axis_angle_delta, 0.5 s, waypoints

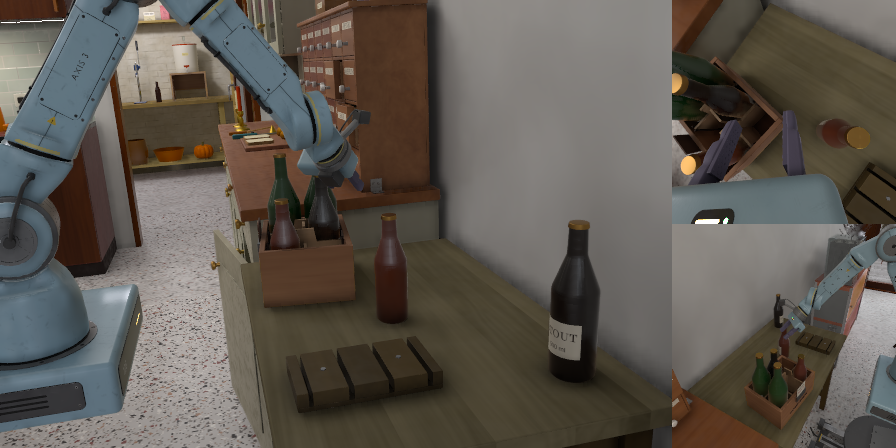R 598 150 241, 52 51 -68, 70 -71 0, 50. Base. Camera 347 -888 467, 19 94 -27, 98 -21 -6

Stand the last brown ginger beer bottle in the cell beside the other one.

position: 3.0 -11.0 -3.3; rotation: -0.23 0.21 -0.95 9.2
